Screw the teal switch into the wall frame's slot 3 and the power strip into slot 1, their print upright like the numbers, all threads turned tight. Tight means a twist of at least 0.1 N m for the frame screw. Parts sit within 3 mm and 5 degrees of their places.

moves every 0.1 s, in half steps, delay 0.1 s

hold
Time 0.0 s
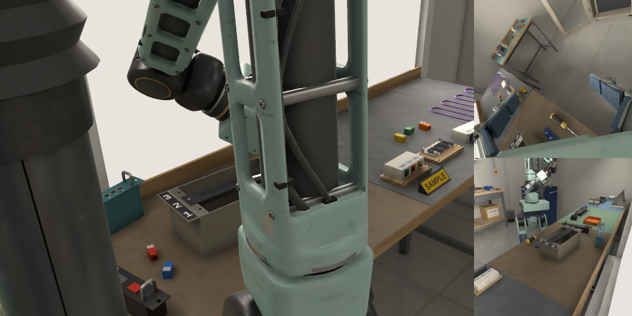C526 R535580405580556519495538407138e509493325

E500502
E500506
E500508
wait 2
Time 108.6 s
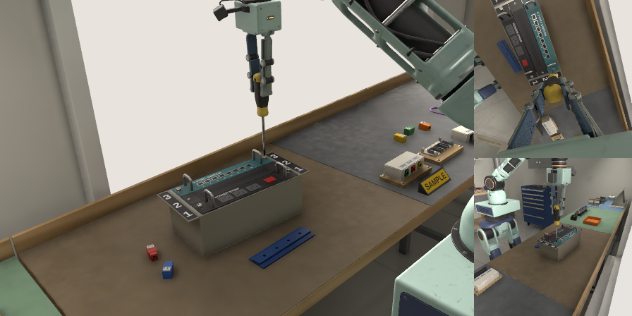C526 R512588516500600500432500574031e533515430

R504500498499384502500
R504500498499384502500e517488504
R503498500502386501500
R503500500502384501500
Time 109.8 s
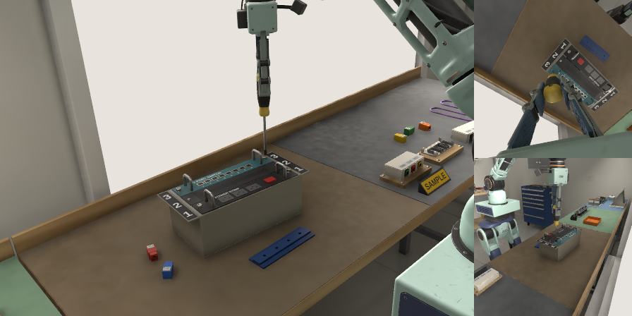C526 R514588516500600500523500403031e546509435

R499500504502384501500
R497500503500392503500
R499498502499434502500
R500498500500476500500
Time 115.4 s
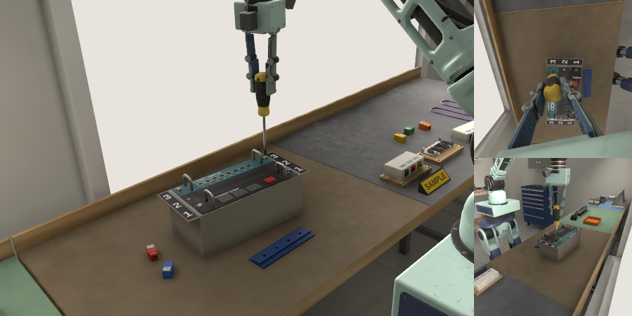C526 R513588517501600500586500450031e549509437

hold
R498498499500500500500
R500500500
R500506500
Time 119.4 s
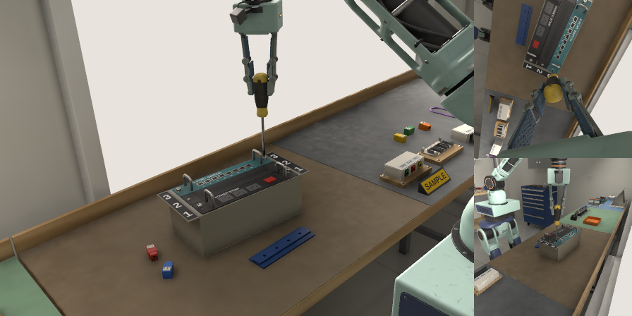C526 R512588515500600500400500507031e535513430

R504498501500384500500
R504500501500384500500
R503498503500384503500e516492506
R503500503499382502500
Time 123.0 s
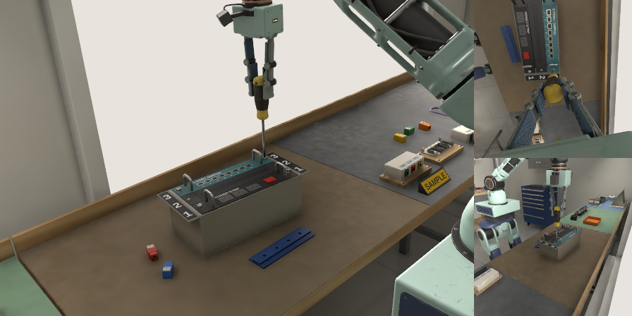C526 R512590516500600500446500584031e531518430

R497504503500616500500
R500506503500616500500
R500506503500616500500e483520501
R502504504500608500500
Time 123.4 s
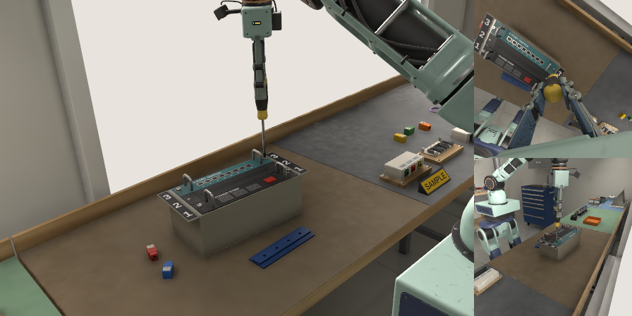C526 R512590517500600500539500592031e528521430

R500496503498566499500
R499490502500516500500
R498490499500456500500
R498494496500408500500
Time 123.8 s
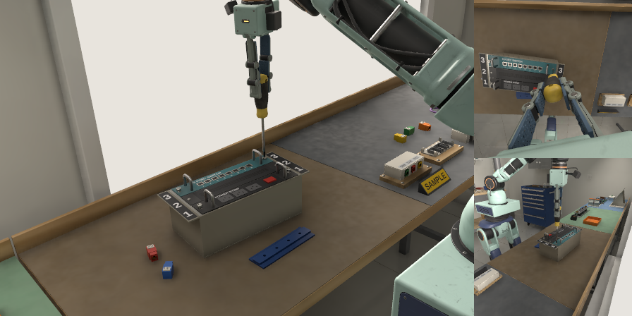C526 R512589517500600500535500594031e527522430

R500498497500388500500e510486498
R500500497500384503500
R500500497500384503500
R503498497500384500500
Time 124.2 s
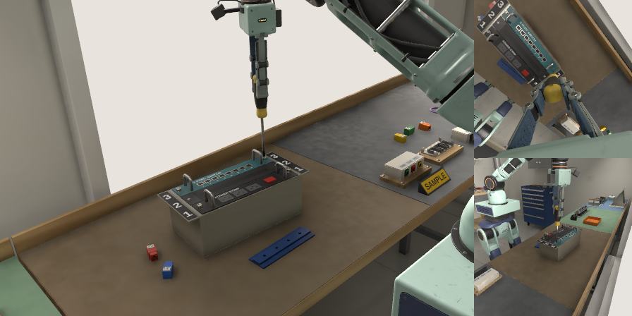C526 R512589516500600500450500587031e530518430

R503498497500384500500e513488500
R501498496500384500500
R503500497500384500500
R504498498500384500500
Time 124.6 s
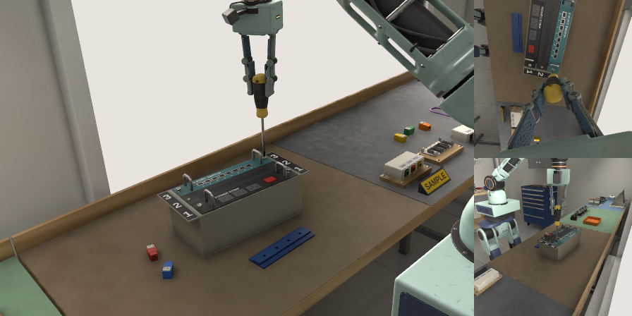C526 R512589515500600500402500518031e534515430

R504498498499384502500
R506498500499384502500
R504500501502384501500e517488504
R503500503502382501500
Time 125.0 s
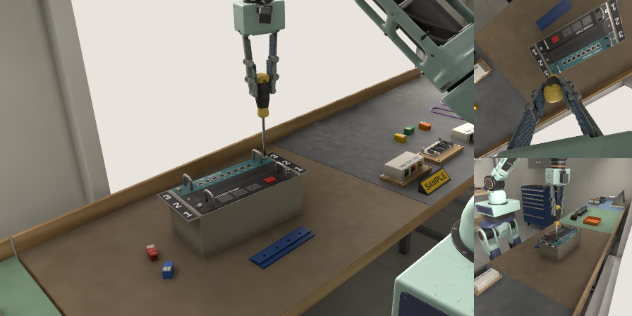C526 R513589515500600500423500436031e539512431

R503498503500382500500
R503498503500384500500
R502500504502386501500
R500500503502384501500e516496509
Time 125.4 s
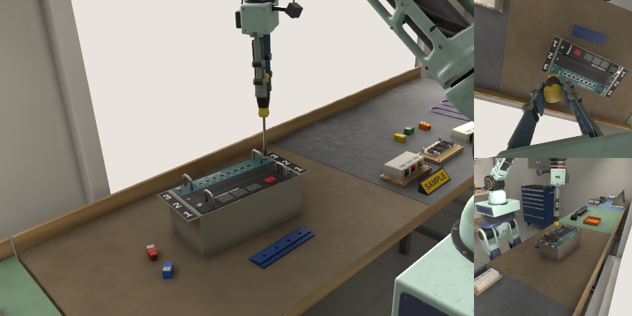C526 R513589516500600500501500400031e543510434

R500498503500384500500
R500498503500384500500
R499500504500384500500
R497500503502392501500
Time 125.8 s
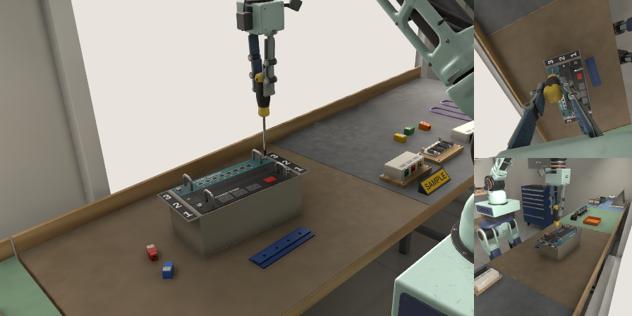C526 R513589517501600500577500436031e547510436

R499500502499434502500
R500498500500476500500
hold
R498500499500500500500
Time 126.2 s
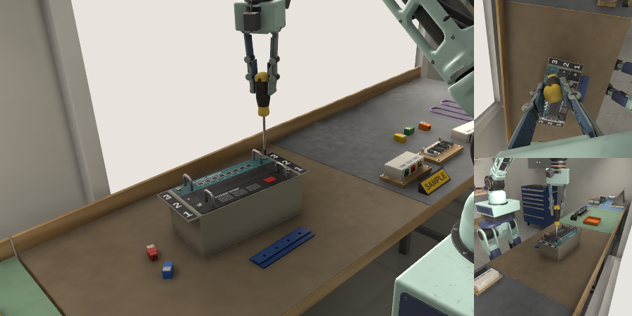C526 R513589517500600500588500453031e549510437

R500500500
R500508500
R501514498500508500500
R501512498500548500500e485500493
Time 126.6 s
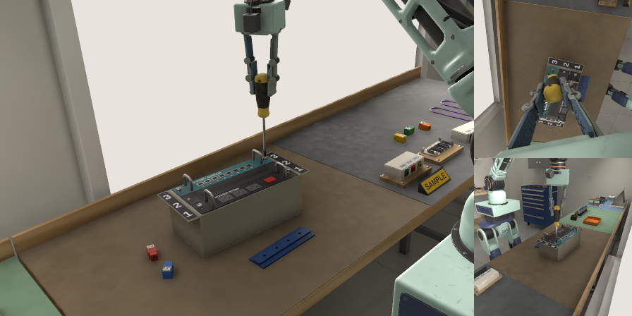C526 R513590517500600500585500447031e548510437

R503504497500592500500
R501502496498612499500
R500502497498616499500
R498502496498616499500
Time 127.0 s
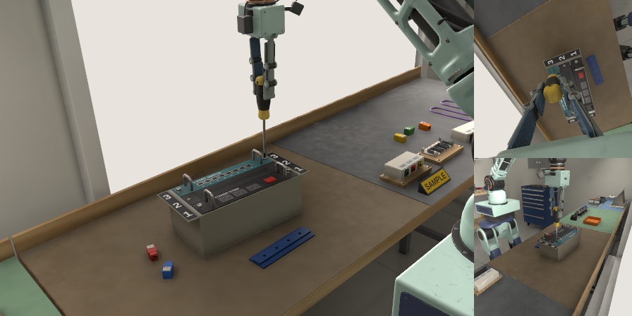C526 R514590516500600500528500404031e545510435

R498504496498614499500
R498504496498616499500e475510489
R498504496498618499500
R495504496498616499500
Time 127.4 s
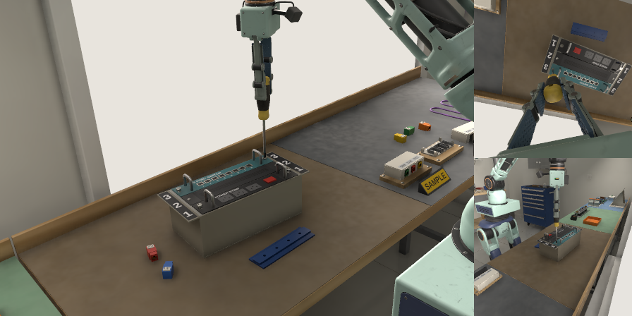C526 R513590516500600501435501424031e540511432

R497504497498616499500
R497504497497614500500
R496504499497616500500e477516493
R496504499498618499500
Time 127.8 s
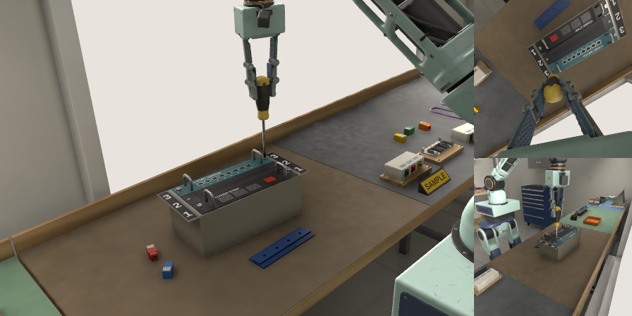C526 R513590515500600500400500501031e536513430

R494504500498616499500
R496504502500616500500
R496504502500616500500
R497504503500618500500e480520499
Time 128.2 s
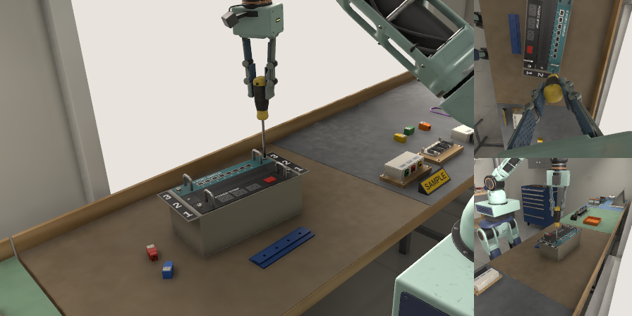C526 R512590516500600501428500570031e531516430

R497504503500618500500
R499504504500616500500
R500506503500614500500
R502506504500616500500e483522501
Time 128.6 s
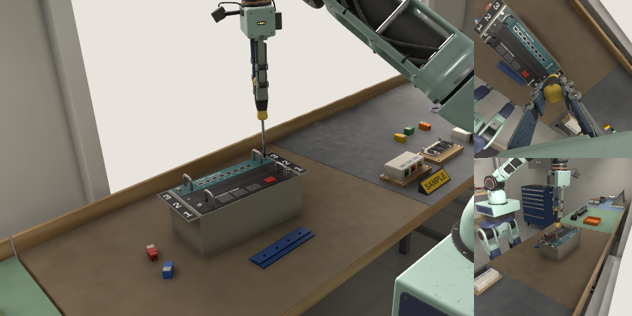C526 R512590516500600500519500598031e528520430

R500504503498610499500
R500498503498568499500
R500490500500516500500
R500488497500456500500
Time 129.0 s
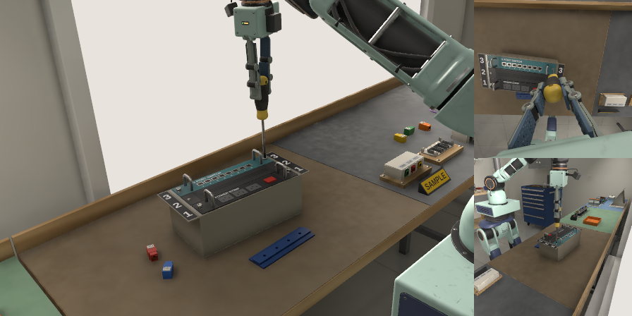C526 R512590517500600500555500583031e527523430

R500494497500408500500
R498500499500388503500e510484498
R500498497500384503500
R501498496500384500500
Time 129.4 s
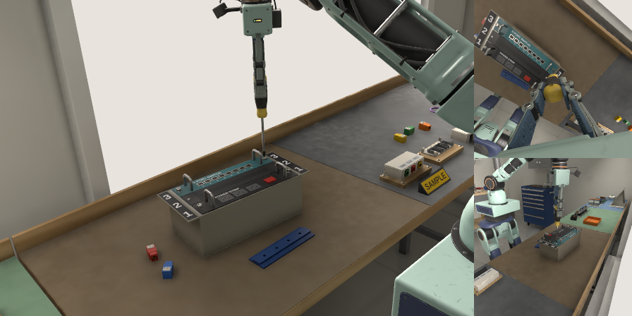C526 R512589516500600500471500596031e529519430

R501498496500384500500
R501500498502384501500
R503498497502384501500
R504498495500384500500e514488502
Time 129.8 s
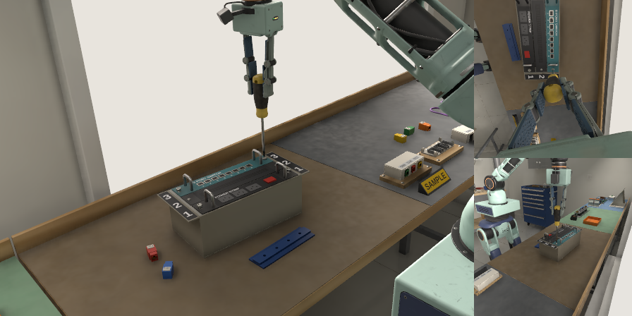C526 R512589515500600500412500548031e533515430

R504498498500384500500
R503500500500382500500
R503498500500384500500
R504498501500384500500
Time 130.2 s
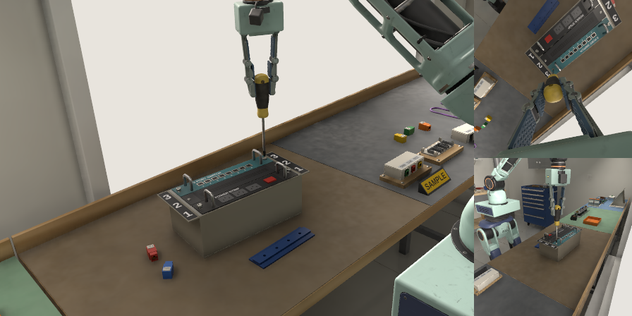C526 R513589515500600500411500454031e537512431

R504500501500384500500e518492507
R503500503499384502500
R503500503499384502500
R502498504502382501500
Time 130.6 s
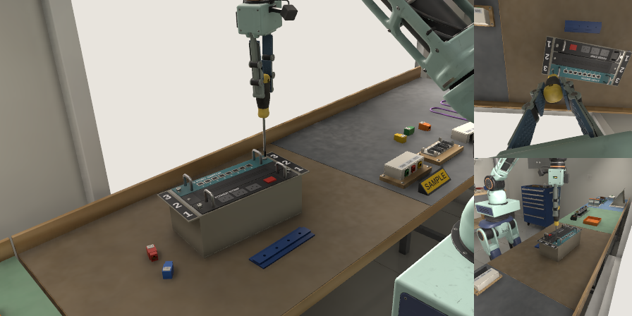C526 R513589516500600499469500405031e542511433

R500498503502384501500
R500498503502384501500e513496509
R499500504500384500500
R497500503500384500500
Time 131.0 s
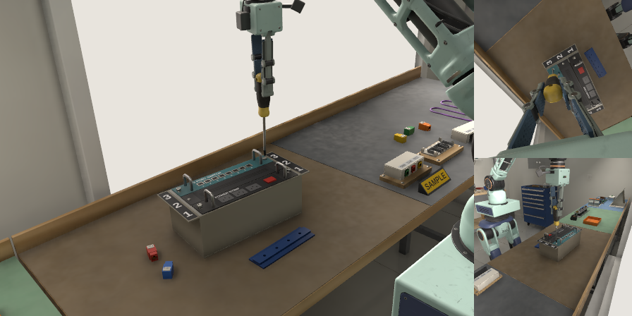C526 R513589516500600500553500415031e545510435

R500500503500390500500
R500498503502432501500
R500500500500476503500
R498500499500496500500
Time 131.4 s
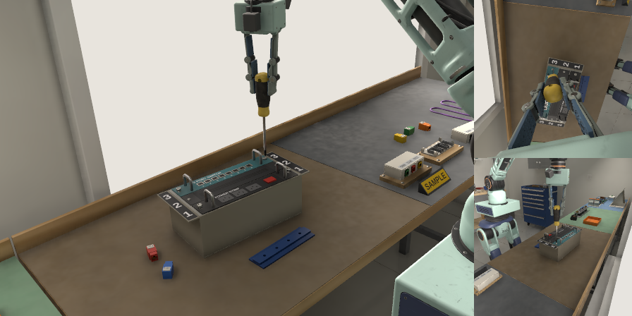C526 R513589517500600500588500453031e548509437

hold
hold
R500508500
R503514500500508500500
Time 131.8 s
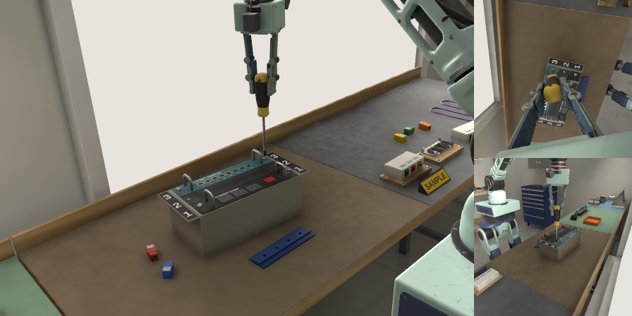C526 R513589517500600500588500453031e548510437

R501512498500548500500
R503504497498592499500
R501502496498610499500
R501502496498614499500e475504486
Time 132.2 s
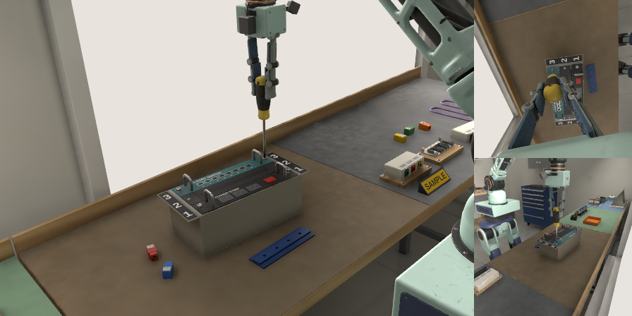C526 R514591516500600500540501408031e546510435

R500502494498616499500
R498504496498614499500
R498504496498614499500
R497504497498616499500
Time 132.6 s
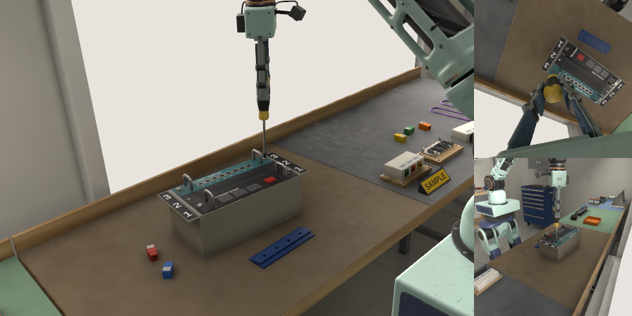C526 R514591516500600501466501406031e541510432

R497504497498616499500
R497504497498614499500e475514492
R497504497498616499500
R496504499498614499500
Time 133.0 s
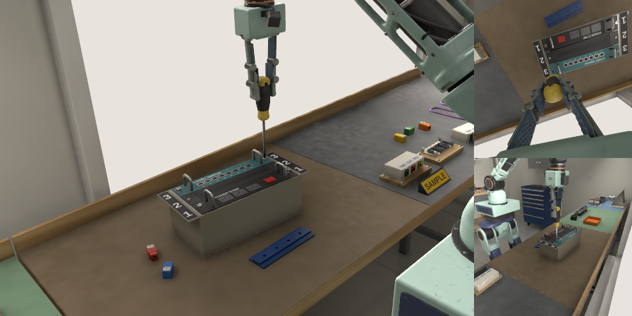C526 R513590515500600500406500466031e536513431

R496504499498614499500
R497504500498612499500e477518496
R497504500500596500500
R497504500498580499500
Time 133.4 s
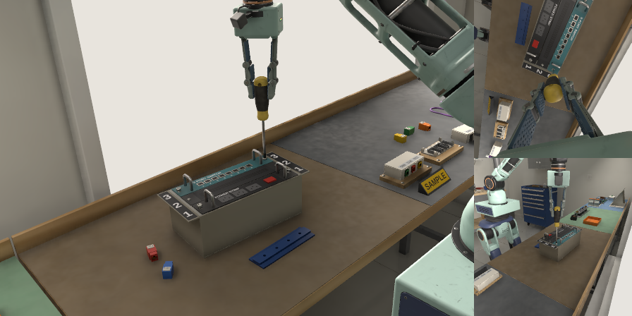C526 R512590515500600501414500551031e532515429

R499504502498570499500
R499504502500568500500
R499504502500568500500
R499504502498568499500
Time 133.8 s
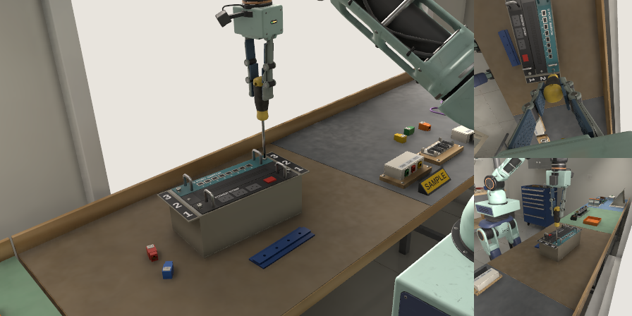C526 R512590516500600501445499584031e530517429

R497504503498568499500e487518502
R499504502500566500500
R500504500500550500500
R500500500500494500500
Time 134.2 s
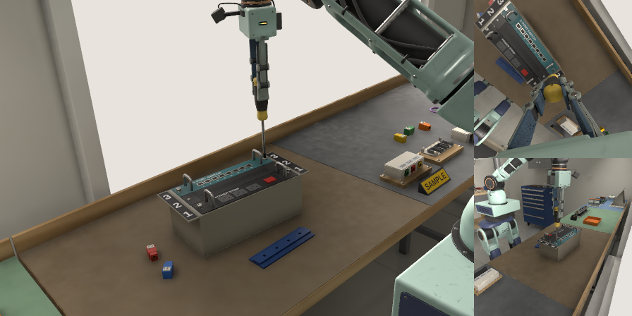C526 R512590516500600501487499599031e528520429

hold
hold
hold
hold
R500492500
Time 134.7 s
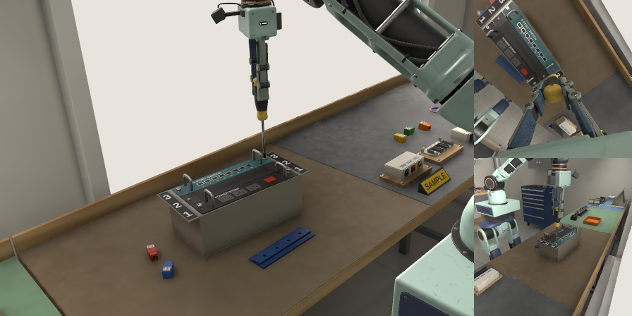C526 R512590516500600500477500597031e529519429

R500484500
R500480500
R500482500500496500500
R500476500500476500500
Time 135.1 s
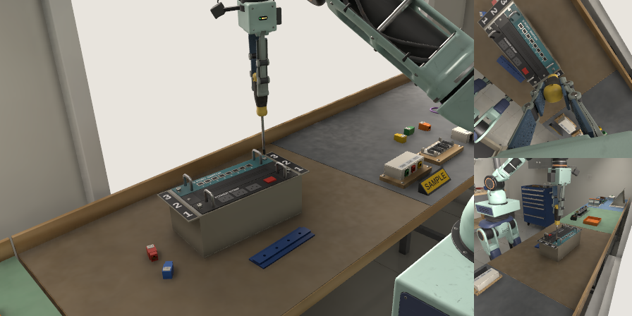C526 R511587516500600500475500597031e530518429

R498468499500450500500
R487466491500424500500
R472472481499404502500
R460484473500396500500e498490487
